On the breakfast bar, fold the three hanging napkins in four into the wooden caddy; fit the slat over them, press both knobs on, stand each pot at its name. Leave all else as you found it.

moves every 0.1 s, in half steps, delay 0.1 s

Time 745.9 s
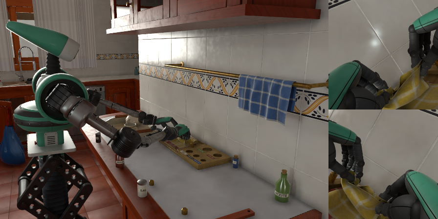C514 R526632624527577558551437559000t516547625i522557627m502549624r487547622l472549609e463597508 L517633647563577490422563501000t518448620i521438627m504451622r487450622l473449609e391583665

hold
R499498498
hold
R497500499 L500500500
R497504499 L497504499
R493508498501500497500 L493510498
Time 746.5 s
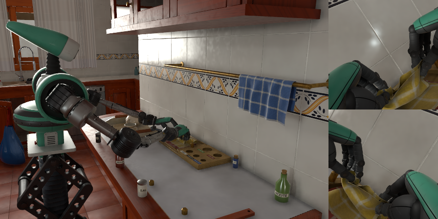C514 R526633624527577558551437559000t516547625i522557627m502549624r487547622l472549609e462597507 L517634647562577490422563501000t518448620i521438627m504451622r487450622l473449609e390583665

R490512497 L490512497501498497500
R488512496 L490512495
R490512495502500499500 L490512495
R492510496 L492510496
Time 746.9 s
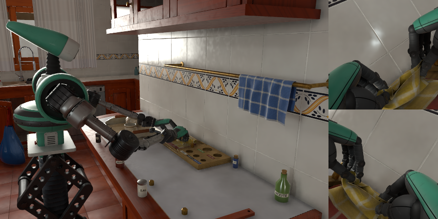C514 R524635624528576558551436558000t516547625i522557627m502549624r487547622l472549609e460600507 L515636646563577491423564501000t518448620i521438627m504451622r487450622l473449609e389584665

R494506500 L495508498499500498500
R497502499 Le492518495
hold
hold
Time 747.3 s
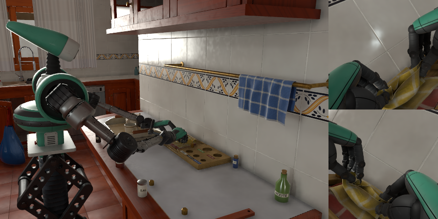C514 R523636623528576559550436558000t516547625i522557627m502549624r487547622l472549609e459602507 L514638645564576490423564501000t518448620i521438627m504451622r487450622l473449609e388587664

hold
Rt504539478l500501500
Rt502527486i498480491m502497497r500505500l499505500 Lt500488492i499521491m500498500r500496500l499496500
R500498500t500500497i499497497m501508500r500513501l499514501 Lt498508501i499507496m500489502r500492500l499489500
Rt499481500i500509499m501517501r499517500l500516500 Lt497524505i499496498m500485503r500482501l500483500
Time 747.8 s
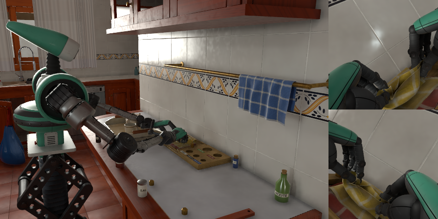C514 R523636623528576559550436558000t516547624i521558627m503550624r487550622l472551609e459602507 L514638645564576490424564501000t519448619i522438627m504451622r487448622l472447609e387588664

Rt499478500i500513499m501517501r501512500l501516500 Lt496527505i499494498m500483503r500486500
Rt499478500i500511499m501513501r500509499l501509499 Lt497523504i500492500m500489502l500492500
Rt499491500i500504499m501505500 Lt499508501i500497501m500495501l500497500
Rt500499500i500499499r500503500 Lt500501500m500499500
